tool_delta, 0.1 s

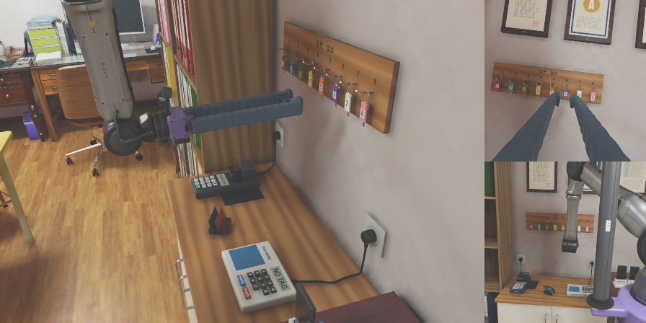R 105 339 936, 96 -4 29, 29 0 -96, 36. Camera 799, -2 47 88, 100 3 0

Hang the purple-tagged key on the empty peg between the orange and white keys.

done
